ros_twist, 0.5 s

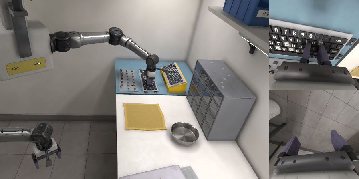R 561 -83 695, 0 0 -100, 0 -100 0, 94. L 355 737 777, 0 0 -100, 84 -54 0, 24. Camera 1301 -225 1591, -63 55 -55, 61 79 9

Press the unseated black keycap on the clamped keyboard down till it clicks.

right_twist: {linear: {x: 0.000, y: 0.000, z: 0.000}, angular: {x: 0.00, y: 0.00, z: 0.00}}
right_gripper: {position: 0.094}
left_twist: {linear: {x: -0.029, y: 0.020, z: 0.003}, angular: {x: 0.05, y: 0.08, z: 0.01}}
left_gripper: {position: 0.024}
